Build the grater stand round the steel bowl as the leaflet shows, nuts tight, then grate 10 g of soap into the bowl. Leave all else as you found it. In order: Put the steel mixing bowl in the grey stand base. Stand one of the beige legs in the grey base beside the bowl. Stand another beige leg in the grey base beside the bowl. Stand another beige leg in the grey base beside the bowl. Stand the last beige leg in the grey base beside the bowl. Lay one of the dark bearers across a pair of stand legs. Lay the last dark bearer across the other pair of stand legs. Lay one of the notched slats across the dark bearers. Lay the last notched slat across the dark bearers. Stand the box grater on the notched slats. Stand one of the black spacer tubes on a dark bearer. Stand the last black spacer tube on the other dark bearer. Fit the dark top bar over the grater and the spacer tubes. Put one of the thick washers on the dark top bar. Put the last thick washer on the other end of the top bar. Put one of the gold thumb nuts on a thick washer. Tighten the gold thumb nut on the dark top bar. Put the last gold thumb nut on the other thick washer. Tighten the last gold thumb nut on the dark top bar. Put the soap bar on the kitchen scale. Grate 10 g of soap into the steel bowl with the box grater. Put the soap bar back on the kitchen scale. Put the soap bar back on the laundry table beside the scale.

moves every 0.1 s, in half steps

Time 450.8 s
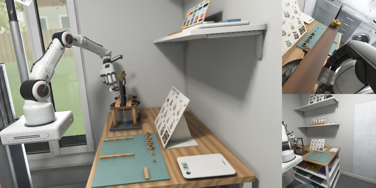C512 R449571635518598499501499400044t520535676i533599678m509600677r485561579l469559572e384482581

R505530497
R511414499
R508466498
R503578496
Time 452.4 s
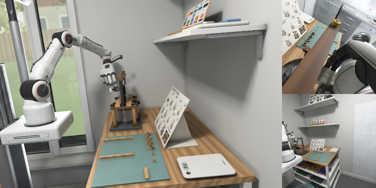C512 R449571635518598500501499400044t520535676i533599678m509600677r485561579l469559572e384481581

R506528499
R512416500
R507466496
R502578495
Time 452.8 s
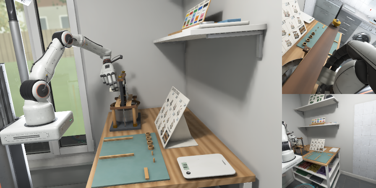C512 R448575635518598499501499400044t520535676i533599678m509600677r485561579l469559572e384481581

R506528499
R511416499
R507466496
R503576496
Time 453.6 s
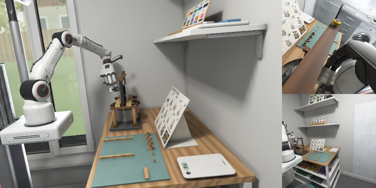C512 R448575635518598499501499400044t520535676i533599678m509600677r485561579l469559572e384481581

R506526499
R511416499
R508468498
R503580496
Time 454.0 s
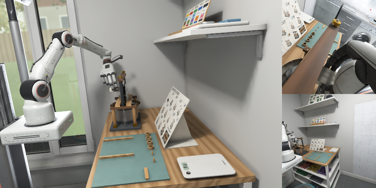C512 R448575635518598499501499400044t520535676i533599678m509600677r485561579l469559572e384481581

R506528499
R511416499
R507468496
R502580495
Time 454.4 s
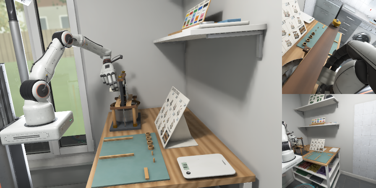C512 R449571635518598500501499400044t520535676i533599678m509600677r485561579l469559572e384481581

R506528499
R511412499
R507464496
R502580495
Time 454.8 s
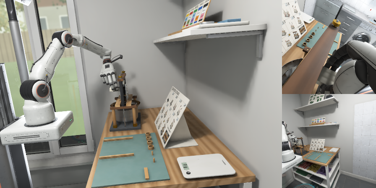C512 R449571635518598500501499400044t520535676i533599678m509600677r485561579l469559572e384481581

R504530500
R510414501
R507466496
R502578495
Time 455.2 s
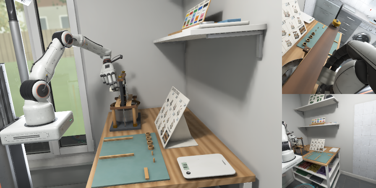C512 R449575635518598499501499400044t520535676i533599678m509600677r485561579l469559572e384481581

R505530497
R511416499
R507466496
R501578497
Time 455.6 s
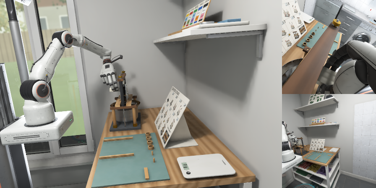C512 R449575635518598499501499400044t520535676i533599678m509600677r485561579l469559572e384481581

R504528500
R511416499
R507464496
R502580495
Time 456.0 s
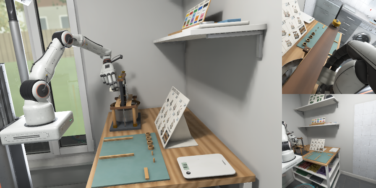C512 R449575635518598499501499400044t520535676i533599678m509600677r485561579l469559572e384481581

R504530500
R509416500
R507466496
R502578495
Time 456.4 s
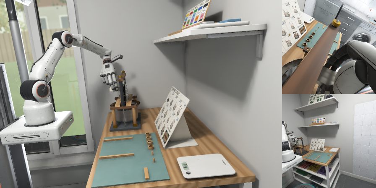C512 R449575635518598499501499400044t520535676i533599678m509600677r485561579l469559572e384481581

R504530500
R509416500
R507466496
R502578495
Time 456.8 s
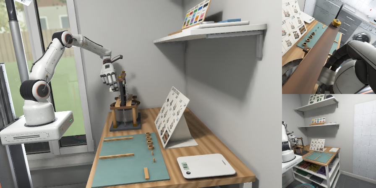C512 R449575635518598499501499400044t520535676i533599678m509600677r485561579l469559572e384481581

R504528500
R509414500
R507466496
R502578495
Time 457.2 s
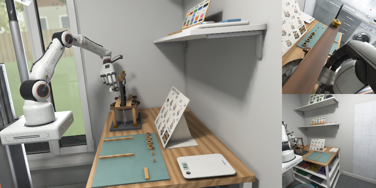C512 R449575635518598499501499400044t520535676i533599678m509600677r485561579l469559572e384481581

R503528498
R509416500
R507468496
R502578495
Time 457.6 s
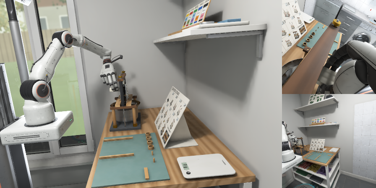C512 R449575635518598499501499400044t520535676i533599678m509600677r485561579l469559572e384481581

R504528500
R509416500
R507464496
R500594496
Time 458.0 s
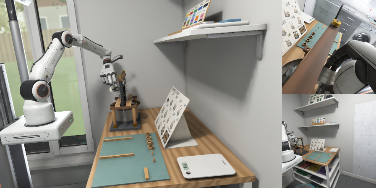C512 R449571635518598500501499400044t520535676i533599678m509600677r485561579l469559572e384481581

R499606498
R502538499
hold
hold
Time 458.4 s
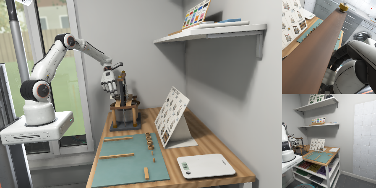C512 R448585635518598499501498400044t520535676i533599678m509600677r485561579l469559572e385485584

R505498497
R503496496
R498484497
R494466497
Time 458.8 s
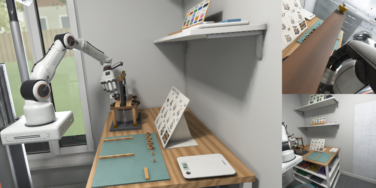C512 R448583635518598499502499400044t520535676i533599678m509600677r485561579l469559572e385484584

R492438498
R495418498
R501418497
R503436498
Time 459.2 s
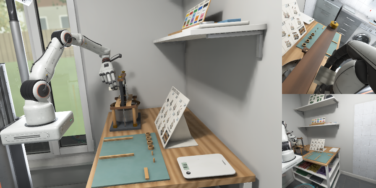C512 R447569635518598499502499400044t520535676i533599678m509600677r485561579l469559572e383480580

R502466499
R499488498
hold
hold
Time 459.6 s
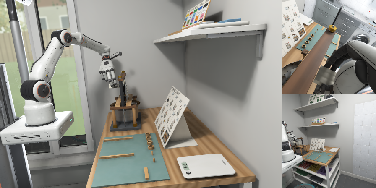C512 R448565635518598499502499400044t520535676i533599678m509600677r485561579l469559572e383480579

R508498498
R517510497
R510576497
R499624498
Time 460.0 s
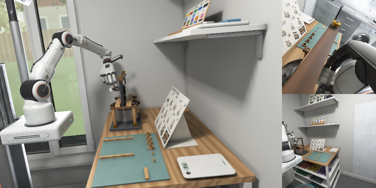C512 R449575635518598499501498400044t520535676i533599678m509600677r485561579l469559572e384481581

R503532498
R510414497
R507464496
R500580496
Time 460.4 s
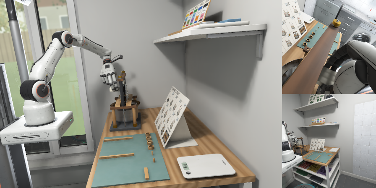C512 R449575635518598499501499400044t520535676i533599678m509600677r485561579l469559572e384481581

R504528500
R511416499
R507468496
R502580495
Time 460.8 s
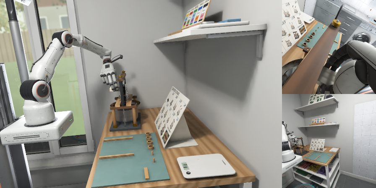C512 R449575635518598499501499400044t520535676i533599678m509600677r485561579l469559572e384481581

R504530500
R509416500
R507466496
R502580495
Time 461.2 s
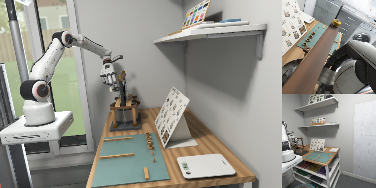C512 R449571635518598500501499400044t520535676i533599678m509600677r485561579l469559572e384481581

R504526500
R511414499
R507464496
R502578495
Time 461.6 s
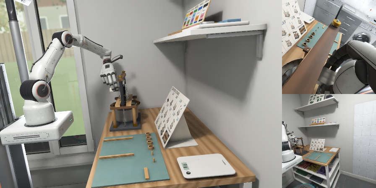C512 R449575635518598499501499400044t520535676i533599678m509600677r485561579l469559572e384481581

R504528500
R509418500
R507466496
R502578495
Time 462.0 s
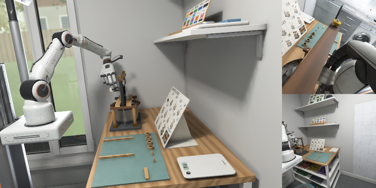C512 R449575635518598499501499400044t520535676i533599678m509600677r485561579l469559572e384481581

R503528498
R509414500
R507466496
R502578495
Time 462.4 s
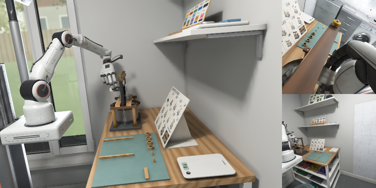C512 R449575635518598499501499400044t520535676i533599678m509600677r485561579l469559572e384481581

R503530498
R509416500
R507466496
R502580495
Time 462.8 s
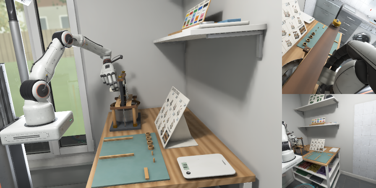C512 R449575634518598499501499400044t520535676i533599678m509600677r485561579l469559572e384481581

R504528500
R509416500
R507464496
R502578495
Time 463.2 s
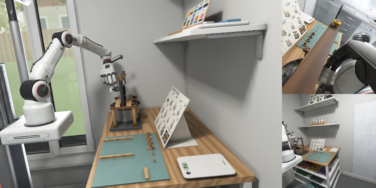C512 R449575635518598499501499400044t520535676i533599678m509600677r485561579l469559572e384481581

R504528500
R509416500
R507466496
R502580495
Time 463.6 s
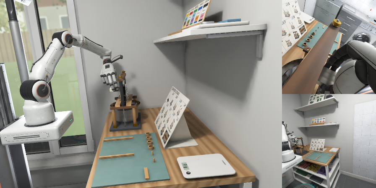C512 R449575635518598499501499400044t520535676i533599678m509600677r485561579l469559572e384481581

R503526498
R509416500
R505464497
R502582495
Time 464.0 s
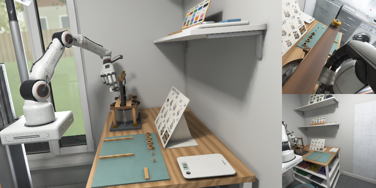C512 R449575635518598499501499400044t520535676i533599678m509600677r485561579l469559572e384481581

R503528498
R509414500
R507464496
R500578496
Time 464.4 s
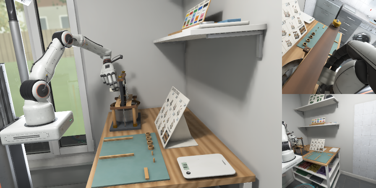C512 R449575635518598499501499400044t520535676i533599678m509600677r485561579l469559572e384481581

R504528500
R509414500
R507466496
R500578496
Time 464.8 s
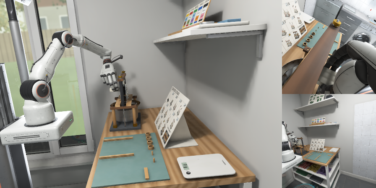C512 R449575635518598499501499400044t520535676i533599678m509600677r485561579l469559572e384481581

R503528498
R509414500
R507464496
R500578496
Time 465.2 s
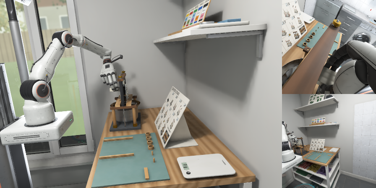C512 R449575635518598499501499400044t520535676i533599678m509600677r485561579l469559572e384481581

R503530498
R509414500
R507466496
R500578496
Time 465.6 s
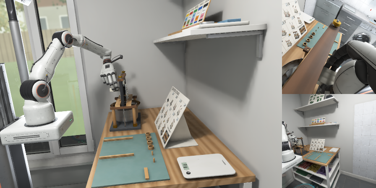C512 R449575635518598499501499400044t520535676i533599678m509600677r485561579l469559572e384481581

R503528498
R509414500
R507464496
R500578496
